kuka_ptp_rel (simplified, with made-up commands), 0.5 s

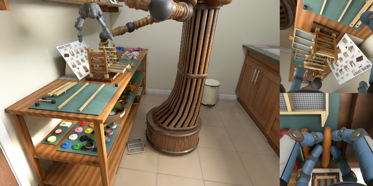R joints 33 71 -96 92 71 -84 28, 694 -90 828, 0 1 -100, 84 54 0, 27, tips 0 -22 178, 27 1 179, 1 24 177, -23 -2 177. L joints 66 90 -71 96 103 -98 -91, 674 405 1182, 5 -25 -97, 56 81 -18, 180, tips 0 100 179, 146 0 157, 0 -99 179, -145 0 158. Torso joints 334. Base. Camera 427 1475 1302, -3 -90 -44, -100 4 0

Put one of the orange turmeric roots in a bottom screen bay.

R: PTP_REL {A1 2.36, A2 3.43, A3 2.47, A4 6.07, A5 2.98, A6 -3.60, A7 2.46}
R: GRIP(11.6)
R: SET_index({index_x -1.2, index_y -0.1, index_z -1.0})
R: SET_middle({middle_x -1.1, middle_y -0.1, middle_z -0.3})
R: SET_ring({ring_x -0.6, ring_y 1.2, ring_z -0.1})
L: PTP_REL {A1 0.16, A2 0.07, A3 0.14, A4 0.19, A5 0.12, A6 -0.05, A7 0.07}
L: GRIP(179.8)
SET_torso({t1 -0.9})
